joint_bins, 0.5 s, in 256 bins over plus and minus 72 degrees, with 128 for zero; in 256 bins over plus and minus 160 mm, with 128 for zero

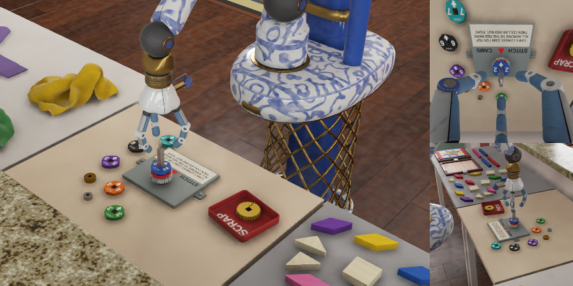R joints -5 33 -6 104 5 42 -63, 523 9 129, 1 0 -100, 49 87 1, 59, tips 0 -38 146, 32 19 146, -33 19 146. Torso joints 489. Base. Camera 1387 925 980, -62 -54 -56, -66 75 2

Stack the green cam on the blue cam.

128 148 126 94 130 142 127 107 128 128 128 128 128 128 128 128 128 128 128 128 128
